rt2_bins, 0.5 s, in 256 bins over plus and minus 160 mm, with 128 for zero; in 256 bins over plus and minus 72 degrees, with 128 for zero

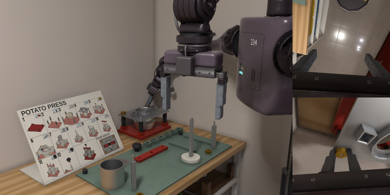R 362 -804 121, 40 -16 -90, 37 93 0, 26. L 378 277 423, 0 0 -100, -78 62 0, 110. Base. Camera 530 887 615, -9 -96 -26, -100 10 -1

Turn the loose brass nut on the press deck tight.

0 129 129 127 127 128 85 209 128 128 128 128 128 128 0 128 128 128
